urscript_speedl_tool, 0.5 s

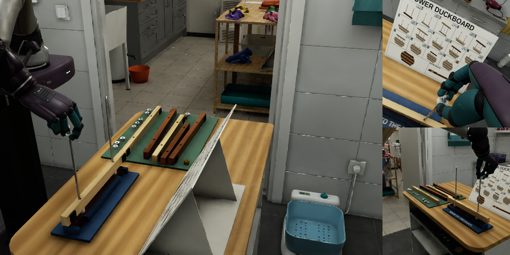R -289 416 832, 7 96 26, 96 0 -28, 9, tips 15 34 124, 24 58 125, 6 59 125, -10 43 56, -22 41 51. Base. Camera 689, 0 44 90, 100 0 0

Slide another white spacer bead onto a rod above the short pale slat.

speedl(in_tool([-0.053, 0.001, 0.190, 0.00, 0.00, 0.00]), a=5)
rq_move(255)
set_thumb([0.000, 0.000, 0.000])
set_index([0.000, 0.000, 0.000])
set_middle([0.000, 0.000, 0.000])
set_ring([0.000, 0.000, 0.000])
set_little([0.000, 0.000, 0.000])
set_base([0.000, 0.000, 0.000])
